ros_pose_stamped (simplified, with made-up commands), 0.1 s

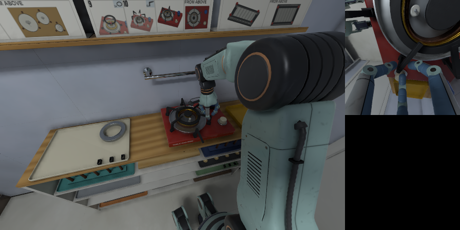R 411 -189 119, -16 -20 -97, 77 -64 1, 28, tips 0 -22 147, 19 11 146, -19 11 146. Base. Head -23 45. Camera 58 179 584, 65 -27 -71, -39 -92 0
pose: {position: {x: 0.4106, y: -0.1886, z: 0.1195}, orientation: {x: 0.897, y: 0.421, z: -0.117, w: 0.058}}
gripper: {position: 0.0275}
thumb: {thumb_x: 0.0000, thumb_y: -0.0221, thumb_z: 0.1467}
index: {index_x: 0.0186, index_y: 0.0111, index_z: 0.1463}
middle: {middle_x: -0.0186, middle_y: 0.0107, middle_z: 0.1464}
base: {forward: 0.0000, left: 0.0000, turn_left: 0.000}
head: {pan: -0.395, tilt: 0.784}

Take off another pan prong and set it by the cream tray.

pose: {position: {x: 0.4093, y: -0.1891, z: 0.1155}, orientation: {x: 0.898, y: 0.421, z: -0.117, w: 0.058}}
gripper: {position: 0.0188}
thumb: {thumb_x: 0.0000, thumb_y: -0.0171, thumb_z: 0.1467}
index: {index_x: 0.0153, index_y: 0.0094, index_z: 0.1463}
middle: {middle_x: -0.0152, middle_y: 0.0090, middle_z: 0.1463}
base: {forward: 0.0002, left: 0.0000, turn_left: 0.000}
head: {pan: -0.394, tilt: 0.784}
